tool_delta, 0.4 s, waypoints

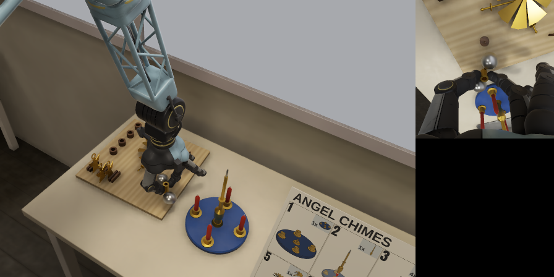R -46 777 610, 4 100 4, 75 -6 66, 10, tips 0 -19 175, 30 112 167, 0 14 178, -30 106 172. Camera 852, 6 70 72, 100 -9 0

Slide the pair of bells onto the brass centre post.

R476519406501500503490t500514494i500491505m500479491r500503498
